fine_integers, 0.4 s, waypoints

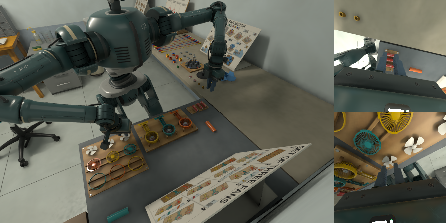R 267 -210 37, -27 26 -93, -68 -74 -1, 20. L 361 284 91, 0 -1 -100, 97 -25 0, 19. Base. Camera 730 -356 592, -54 48 -69, 67 74 -2
26673,-21029,3711,-27453,10673,5310,1994,36055,28376,9098,24847,19154,-141,1885,0,0,0

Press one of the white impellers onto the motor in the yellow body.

25807,-20337,2103,-27428,10718,5316,1994,36059,28360,9106,24843,19156,-139,1885,-5,-1,0
